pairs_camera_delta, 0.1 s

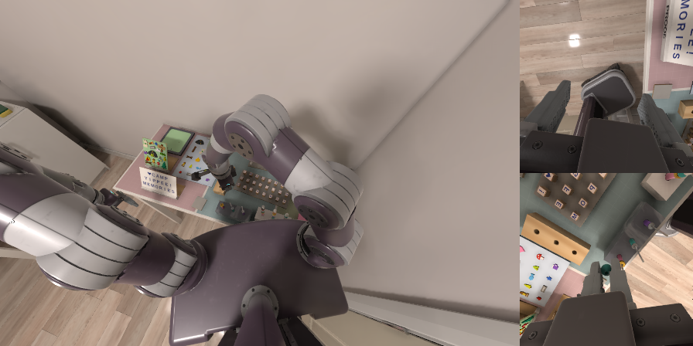R -133 53 739, 0 48 88, 45 78 -42, 14. L -488 148 634, -1 49 87, 56 -72 41, 94. Base. Camera 860, 0 -49 -87

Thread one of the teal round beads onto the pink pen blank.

R: position x=-28 y=+32 z=-16 rotation rx=-0.5 ry=-2.8 rz=-4.5 grip=-14 | L: position x=+0 y=+0 z=+0 | base forward=+0 left=+0 turn_left=+0.0
